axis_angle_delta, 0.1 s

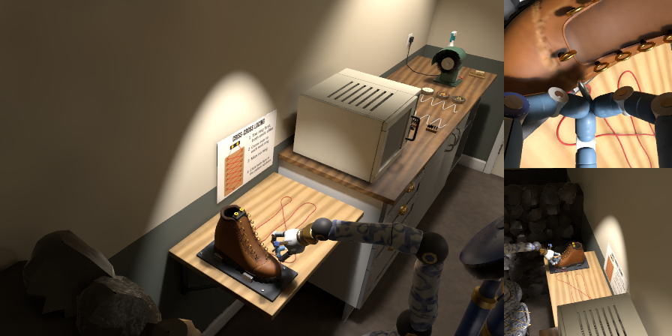R 574 7 914, 65 -11 -75, 31 -87 39, 2, tips 0 -8 133, 9 7 133, -8 2 132. Base. Camera 121 1125 2038, 38 -75 -54, -87 -48 5

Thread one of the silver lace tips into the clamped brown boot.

position: 0.0 0.0 0.0; gripper: 0.0; thumb: 0.0 0.6 -0.4; index: -0.9 -0.6 -0.6; middle: 0.8 -0.2 -0.6
